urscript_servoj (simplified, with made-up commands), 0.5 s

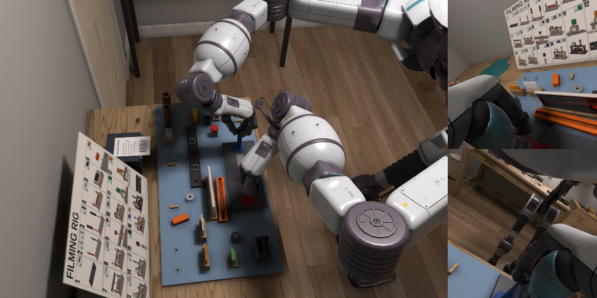R joints 118 32 -95 87 124 -106 -119, 651 -109 113, -9 0 -100, -100 4 9, 2, tips 21 47 153, 34 70 154, 8 68 154. L joints 126 33 -105 123 59 -108 134, 646 97 116, 6 6 -100, -69 -71 -9, 3, tips 22 -47 153, 34 -67 154, 9 -72 155. Torso joints 407. Base. Camera 828 760 1167, -9 -60 -79, -99 13 1
right: servoj([2.0512, 0.5534, -1.6502, 1.5109, 2.1729, -1.8582, -2.0757])
right: rq_move(251)
right: set_thumb([0.021, 0.047, 0.153])
right: set_index([0.034, 0.070, 0.154])
right: set_middle([0.008, 0.068, 0.154])
left: servoj([2.1941, 0.5812, -1.8288, 2.1469, 1.0219, -1.8811, 2.3311])
left: rq_move(250)
left: set_thumb([0.022, -0.047, 0.153])
left: set_index([0.034, -0.067, 0.154])
left: set_middle([0.009, -0.072, 0.155])
set_torso([0.407])
set_base([0.000, 0.000, 0.0000])

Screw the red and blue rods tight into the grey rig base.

right: servoj([2.0428, 0.5712, -1.6374, 1.5189, 2.1860, -1.8251, -2.0137])
right: rq_move(255)
right: set_thumb([0.023, 0.064, 0.147])
right: set_index([0.032, 0.062, 0.152])
right: set_middle([0.008, 0.061, 0.151])
left: servoj([2.2005, 0.6015, -1.8371, 2.1729, 0.9850, -1.8396, 2.2607])
left: rq_move(255)
left: set_thumb([0.023, -0.060, 0.149])
left: set_index([0.033, -0.063, 0.153])
left: set_middle([0.008, -0.065, 0.152])
